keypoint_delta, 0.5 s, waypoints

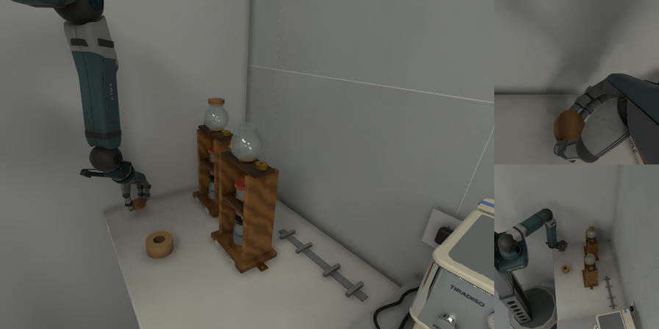R -345 494 762, 0 100 0, 23 0 97, 44, tips 15 15 124, 21 74 125, 3 74 125. Base. Camera 540, 2 41 91, 100 -4 0

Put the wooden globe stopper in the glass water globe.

R615352451490501519510501481t502524496i499485497m501491498 B500500500
